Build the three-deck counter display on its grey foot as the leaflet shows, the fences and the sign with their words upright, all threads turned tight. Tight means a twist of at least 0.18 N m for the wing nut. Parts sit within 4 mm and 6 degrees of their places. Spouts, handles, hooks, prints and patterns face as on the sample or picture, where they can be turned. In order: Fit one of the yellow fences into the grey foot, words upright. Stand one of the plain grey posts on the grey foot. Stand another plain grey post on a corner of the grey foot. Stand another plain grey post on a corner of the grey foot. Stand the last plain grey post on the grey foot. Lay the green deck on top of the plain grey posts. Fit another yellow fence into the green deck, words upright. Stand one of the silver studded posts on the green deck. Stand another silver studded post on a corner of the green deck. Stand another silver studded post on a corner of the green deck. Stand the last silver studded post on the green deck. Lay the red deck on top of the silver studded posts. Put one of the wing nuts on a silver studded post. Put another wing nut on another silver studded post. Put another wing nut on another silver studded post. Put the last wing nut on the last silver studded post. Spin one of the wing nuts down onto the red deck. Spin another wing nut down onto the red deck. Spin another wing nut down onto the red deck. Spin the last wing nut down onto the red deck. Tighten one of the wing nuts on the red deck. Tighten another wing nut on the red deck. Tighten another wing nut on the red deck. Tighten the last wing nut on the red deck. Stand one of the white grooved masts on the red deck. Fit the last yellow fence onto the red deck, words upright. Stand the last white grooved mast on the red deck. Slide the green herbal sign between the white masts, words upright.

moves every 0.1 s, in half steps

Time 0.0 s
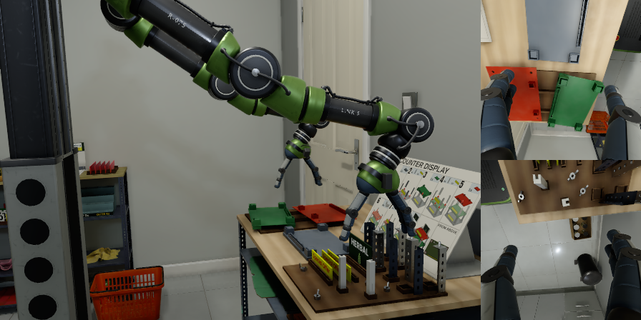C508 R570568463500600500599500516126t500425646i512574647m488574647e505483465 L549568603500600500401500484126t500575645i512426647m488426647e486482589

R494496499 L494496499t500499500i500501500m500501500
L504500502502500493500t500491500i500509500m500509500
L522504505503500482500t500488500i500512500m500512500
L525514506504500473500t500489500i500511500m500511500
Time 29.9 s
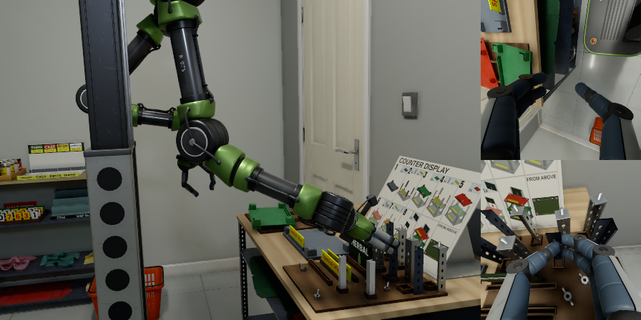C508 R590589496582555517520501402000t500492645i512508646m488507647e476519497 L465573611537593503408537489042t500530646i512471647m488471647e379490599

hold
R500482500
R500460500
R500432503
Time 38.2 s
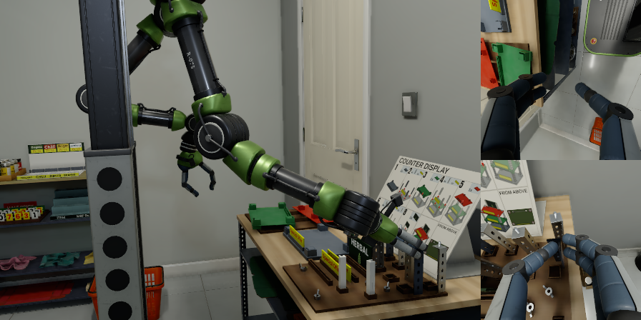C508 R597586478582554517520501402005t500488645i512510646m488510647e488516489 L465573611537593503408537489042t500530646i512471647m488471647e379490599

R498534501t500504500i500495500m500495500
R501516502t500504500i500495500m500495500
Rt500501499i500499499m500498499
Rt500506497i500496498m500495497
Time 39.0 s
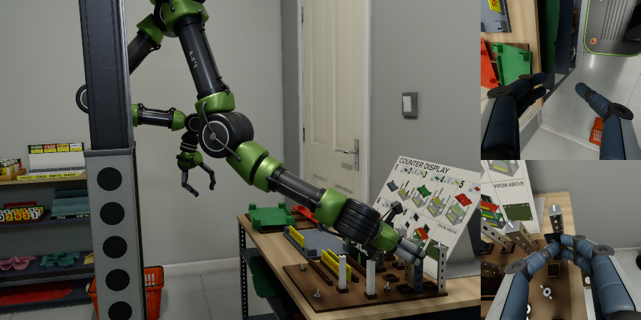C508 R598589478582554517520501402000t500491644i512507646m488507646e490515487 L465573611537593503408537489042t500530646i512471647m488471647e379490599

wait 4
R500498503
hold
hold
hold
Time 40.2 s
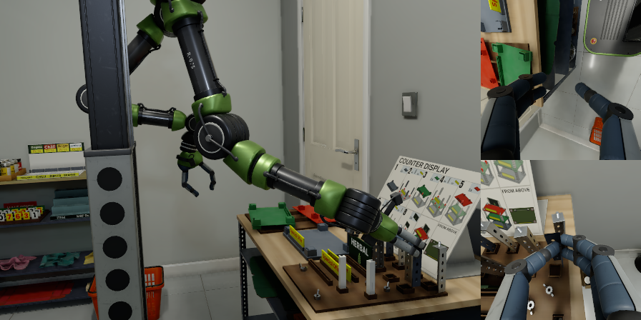C508 R597583479581555520525498403000t500492644i512507646m488507646e488516489 L465573611537593503408537489042t500530646i512471647m488471647e379490599

R459456523472438494500
R446476528461418493500
R441490532454404491500
R441500532454398488500
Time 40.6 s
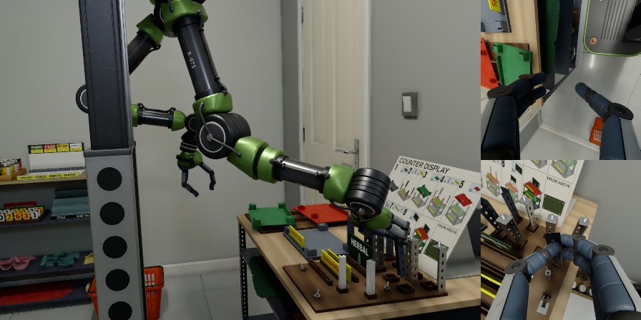C508 R588579484569559542564477427000t500492644i512507646m488507646e489516488 L465573611537593503408537489042t500530646i512471647m488471647e379490599

R443504531455396485500
R447506530455396482500
R450506527455394482500
R453506528458394483500
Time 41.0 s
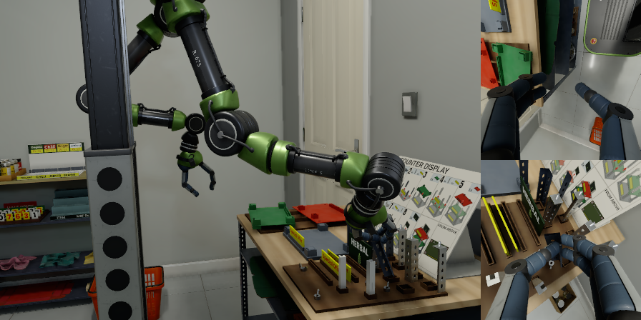C508 R579580489543567560589457485000t500492644i512507646m488507646e494514488 L465573611537593503408537489042t500530646i512471647m488471647e379490599

R456506528459392484500
R457504527462392487500
R459502528464392490500
R460498530466392496500
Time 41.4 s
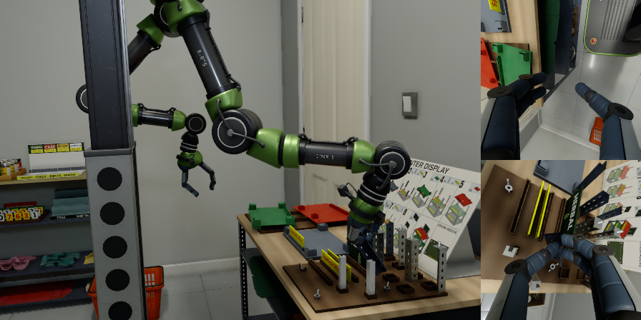C508 R571581494509579561574454548000t500492644i512507646m488507646e497513491 L465573611537593503408537489042t500530646i512471647m488471647e379490599

R461492534467392504500
R462486539466390509500
R464480544467392514500
R467476552467392516500
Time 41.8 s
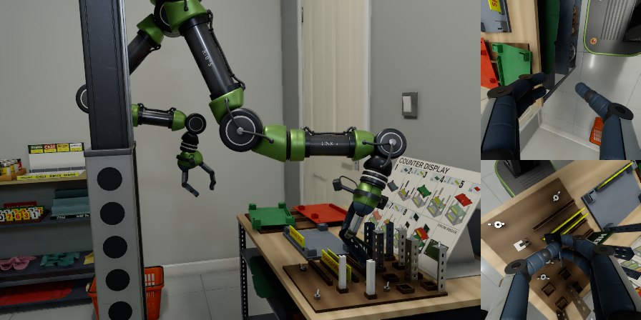C508 R564580500472588538530470591000t500492644i512507646m488507646e500513498 L465573611537593503408537489042t500530646i512471647m488471647e379490599

R468472562467392519500
R468470569465392520500
R467470578466394522500
R467472583466394522500
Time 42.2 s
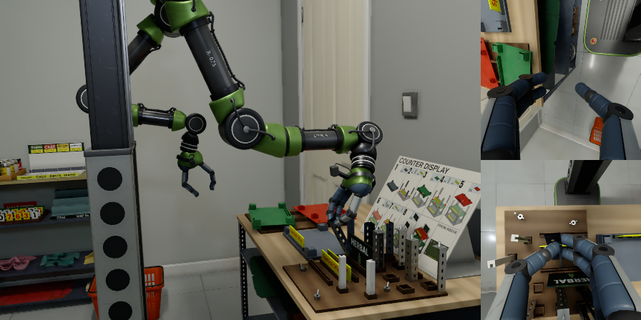C508 R558575511450586494472490595000t500492644i512507646m488507646e499513508 L465573611537593503408537489042t500530646i512471647m488471647e379490599

R465476590468394521500
R463480594467394519500
R461484598468394518500
R459490599467394516500
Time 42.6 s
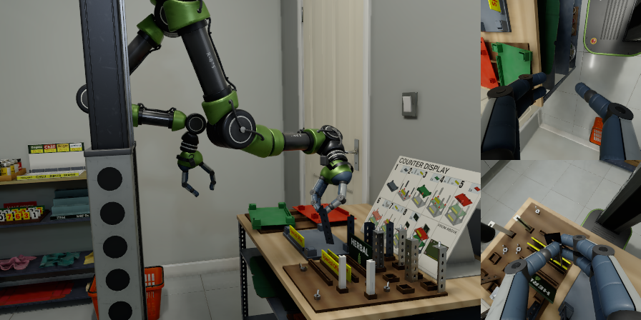C508 R553571526459575448421499561000t500492644i512507646m488507646e493514517 L465573611537593503408537489042t500530646i512471647m488471647e379490599

R459496599467394514500
R458504598466394509500
R460518594468400508500
R464530583473410504500
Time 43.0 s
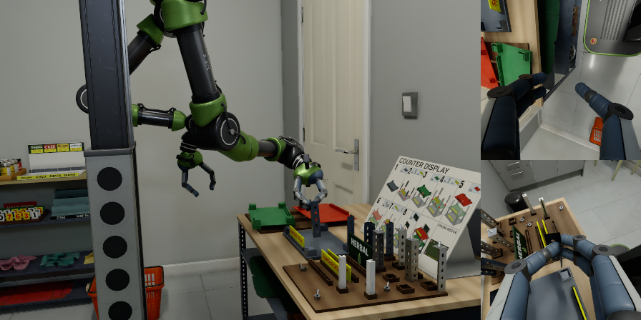C508 R547572542497560420400501504000t500492644i512507646m488507646e483516521 L465573612537593503408537489042t500530646i512471647m488471647e379490599

R476544556481438502500
R487548528490466500500
R496538508
hold
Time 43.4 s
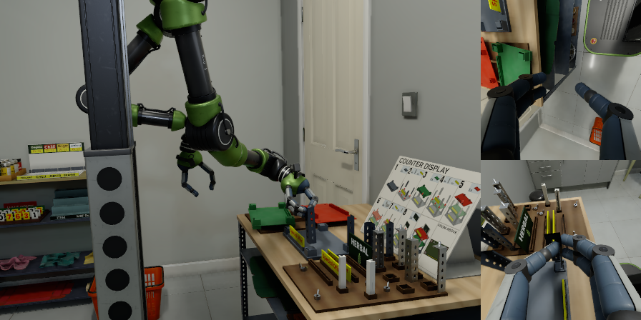C508 R545579547514554417401500483000t500492644i512507646m488507646e479516522 L465573611537593503408537489042t500530646i512471647m488471647e379490599

R500506500
hold
hold
hold
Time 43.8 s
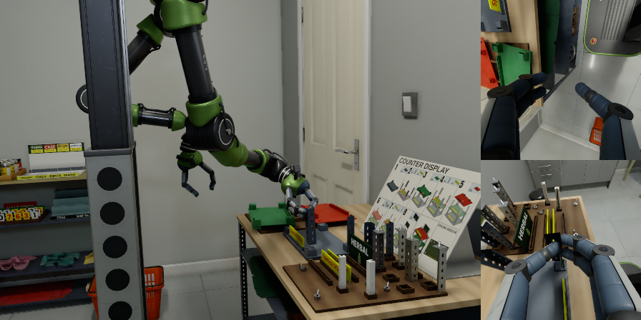C508 R545580547514554417401500483000t500492644i512507646m488507646e479516523 L465573611537593503408537489042t500530646i512471647m488471647e379490599

R500502497500504503500
R503506497501508507500
R503510497500512510500t500509496i500491496m500490495
R503510497500514510500
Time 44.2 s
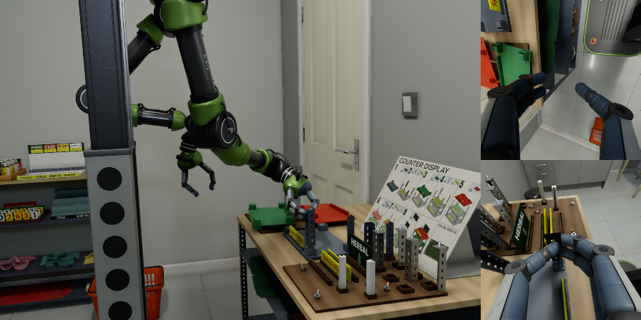C508 R546581547508555417401496488000t500492644i512507646m488506646e481515524 L465573611537593503408537489042t500530646i512471647m488471647e379490599

R502510499
R502510499500506503500
R499512498
R499512498
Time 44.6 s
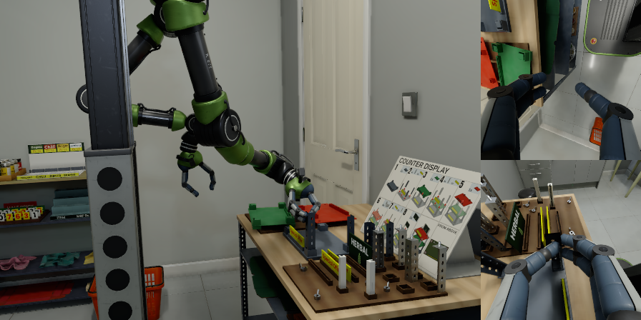C508 R546583547504554416401494491000t500492644i512507646m488506646e484514527 L465573612537593503408537489042t500530646i512471647m488471647e379490599

R499514498
R499514498
R499514498
R499514498
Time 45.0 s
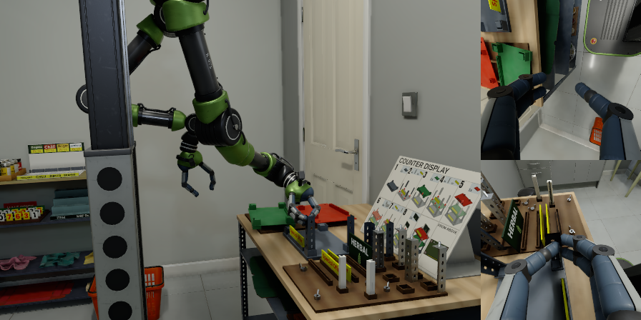C508 R546585547504554416401494491000t500492644i512507646m488506646e484513529 L465573611537593503408537489042t500530646i512471647m488471647e379490599

R500514500
R500514500
R500512500
R499510498
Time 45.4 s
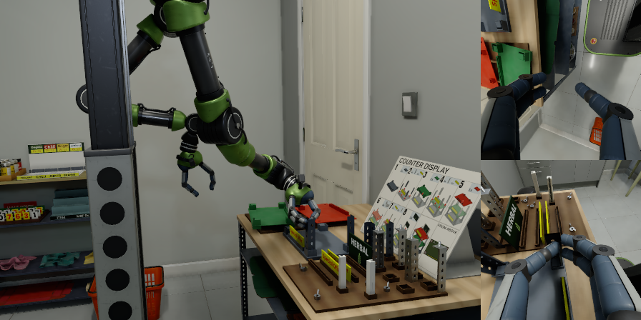C508 R546588547504554416401494491000t500492644i512507646m488506646e485512530 L465573611537593503408537489042t500530646i512471647m488471647e379490599

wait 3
Rt500505498i500495498m500495498
Rt500501500i500499500m500499500
Rt500499500i500501500m500501500
Rt500497500i500503500m500503500
Rt500496500i500504500m500504500
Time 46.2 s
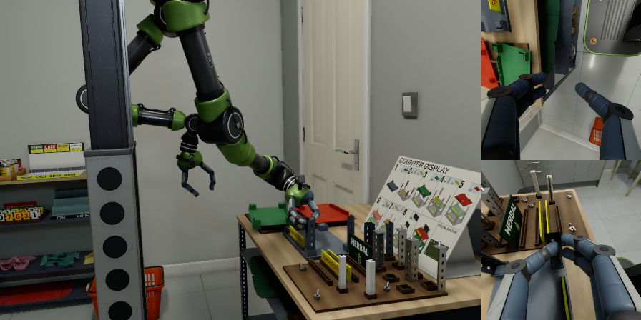C508 R546588547504555416401494491002t500490644i512509646m488508646e486512531 L465573612537593503408537489042t500530646i512471647m488471647e379490599

Rt500495500i500506500m500506500
Rt500495500m500506500
Rt500496500i500504500
Rt500498501
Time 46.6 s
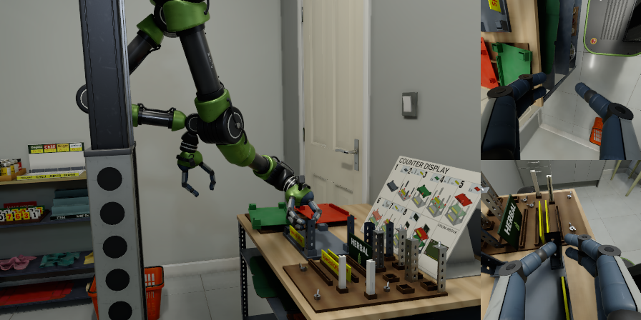C508 R546588547504555416401494491013t500484644i512514646m488514646e486512531 L465573611537593503408537489042t500530646i512471647m488471647e379490599

Rt500499501
R499492498t500499501
R499474498
R500456500
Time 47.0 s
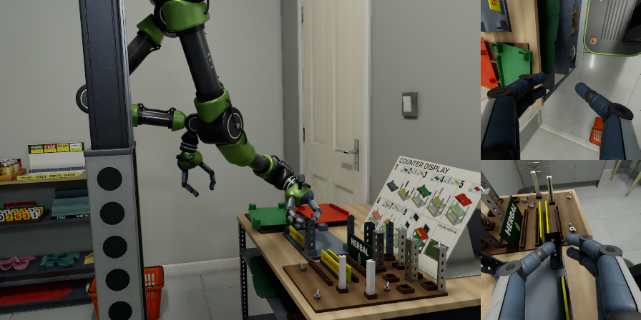C508 R546587547504555416401494491015t500483645i512515646m488515646e485513530 L465573612537593503408537489042t500530646i512471647m488471647e379490599

R498440501
R506428501506504495500
R515414496517510486500
R528414490533520471500
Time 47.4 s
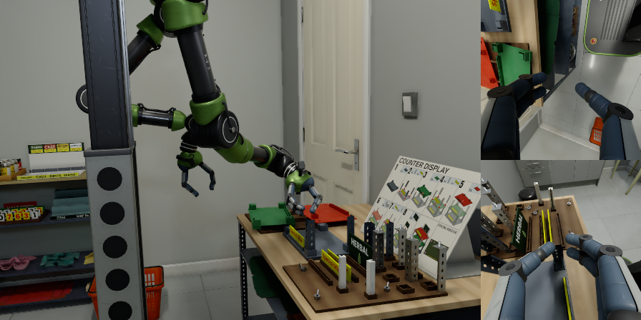C508 R547576548504558418400497493015t500483645i512515646m488515646e482515524 L465573611537593503408537489042t500530646i512471647m488471647e379490599

R542432482552532456500
R551454477561540448500
R554472474563542447500
R548480480555538453500
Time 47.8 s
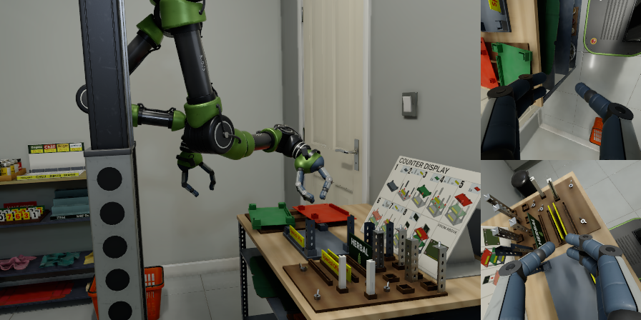C508 R555567545508579440404522517015t500483645i512515646m488515646e479517516 L465573611537593503408537489042t500530646i512471647m488471647e379490599

R536486484544528465500
R525492490530518476500
R513496494516510487500
hold
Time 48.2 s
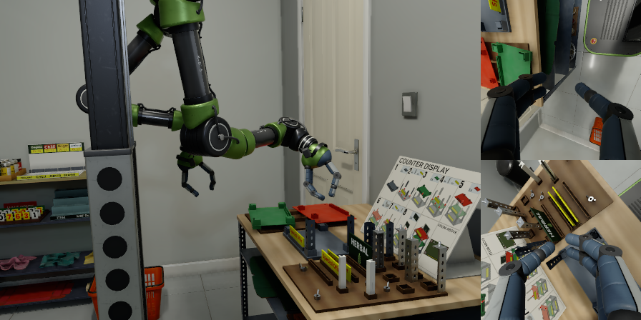C508 R560565543515588456412532535015t500483645i512515646m488515646e477518512 L465573611537593503408537489042t500530646i512471647m488471647e379490599

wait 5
R499500498
hold
hold
R499504498 L499504498
R499516498e499516498 L499516498e500516500
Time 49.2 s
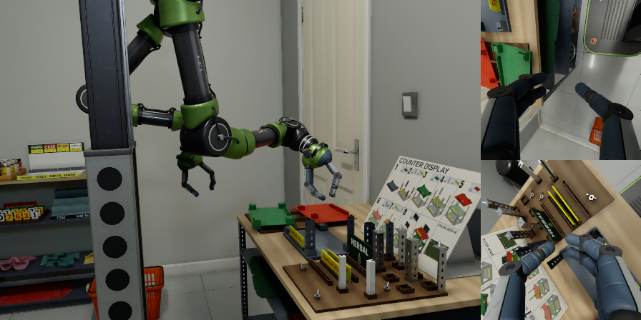C508 R560565543515589456412533536015t500483645i512515646m488515646e477518512 L465573611537593503408537489042t500530646i512471647m488471647e379490599

R499532498e499534498 L499532498e500534500
R499544498e499548498 L500542500e499546498
R499540498e499544498 L500540500e499544498
R499526498e499530498 L500526500e500528500
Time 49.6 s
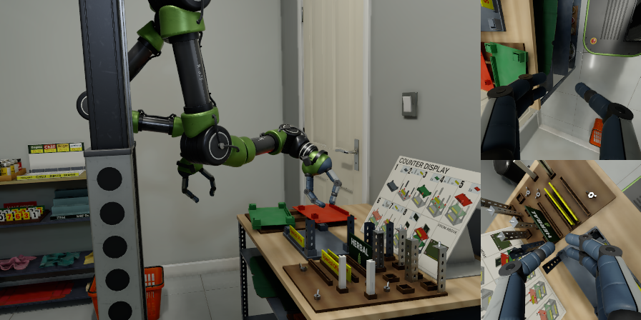C508 R560572543515589456412533536015t500483645i512515646m488515646e477524512 L465579611537593503408537489042t500530646i512471647m488471647e379497599

hold
hold
hold
R507498497508506491500
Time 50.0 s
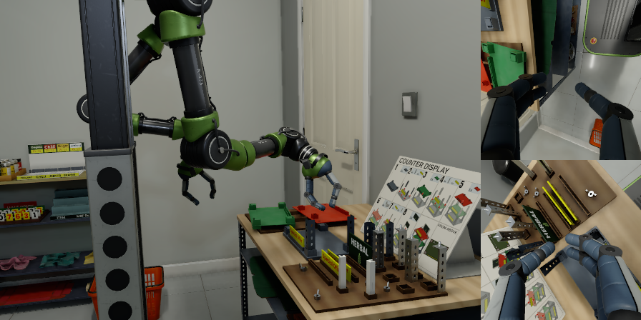C508 R560573543515589456413533536015t500483645i512515646m488515646e477526512 L465581611537593503408537489042t500530646i512471647m488471647e379498599

R518494493519514479500
R533490486534524462500
R543486483547532450500
R552482479558540441500
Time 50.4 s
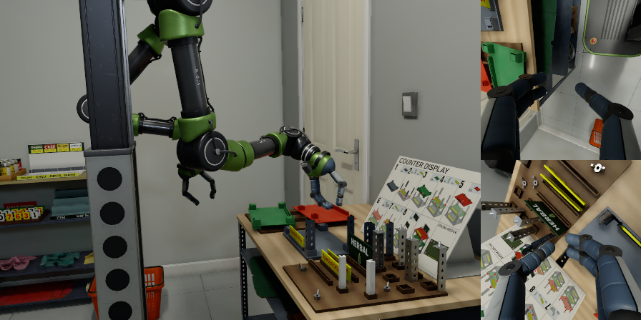C508 R566572542530591471427541555015t500483645i512515646m488515646e475526509 L465581612537593503408537489042t500530646i512471647m488471647e379498599

R558482476567542436500
R561480477573544434500 L499500498
R561482477577542433500
R559486478581542435500
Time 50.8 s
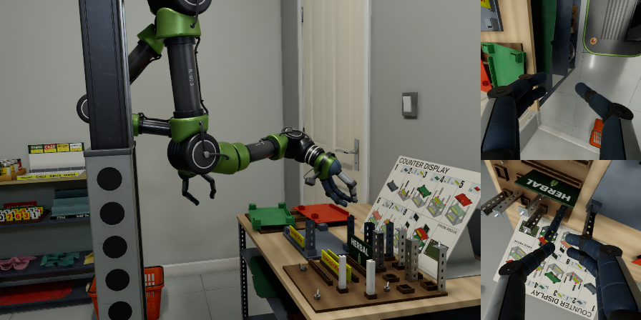C508 R577568538559580497460533586015t500483645i512515646m488515646e469527503 L465581611537593503408537489042t500530646i512471647m488471647e379498599

R556494478579540439500
R548518480571534448500
R536540484557528459500
R520556489537518475500
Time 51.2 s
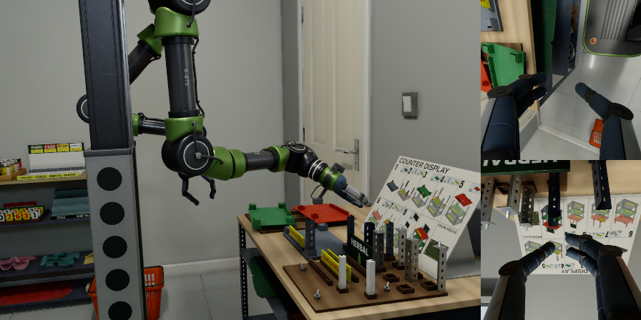C508 R585571536581558511484504599015t500483645i512515646m488515646e466527500 L465581611537593503408537489042t500530646i512471647m488471647e379498599

R509552495518508488500
R504536499
hold
hold
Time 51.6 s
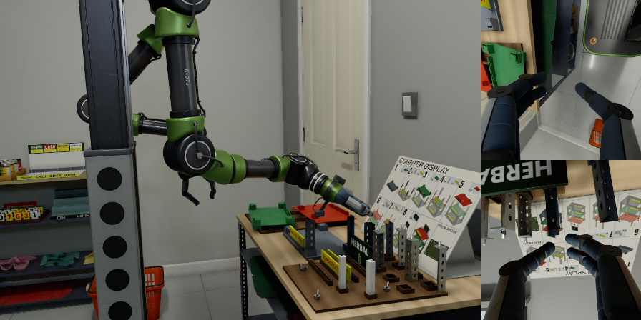C508 R586577535583555512486500599015t500483645i512515646m488515646e467527501 L465581611537593503408537489042t500530646i512471647m488471647e379498599

hold
hold
R498506501500508500500
R498514504498514501500
R498528504
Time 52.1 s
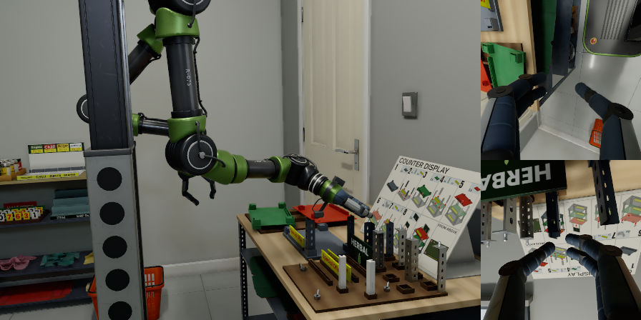C508 R586579535583555508491500600015t500483645i512515646m488515646e468527502 L465581611537593503408537489042t500530646i512471647m488471647e379498599

R500540503t500504500i500497500m500497500
R500546500500502500500t500505500i500496500m500496500
R499542498t500505500
R499534498t500505500i500496500m500496500
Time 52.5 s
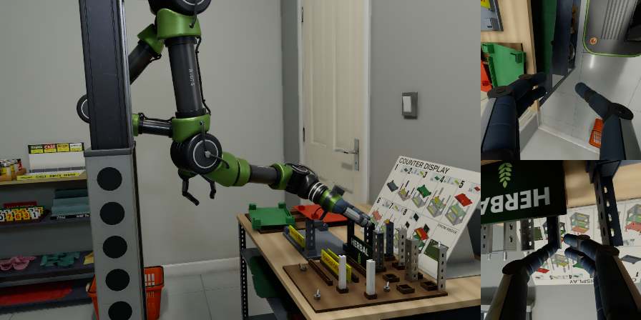C508 R586586536583555506492500600007t500488646i512512646m488512646e471527504 L465581611537593503408537489042t500530646i512471647m488471647e379498599

R499528498t500505500i500496500m500496500
Rt500505500m500496500
R500508500t500505500i500496500m500496500
Rt500500499i500496500m500501500
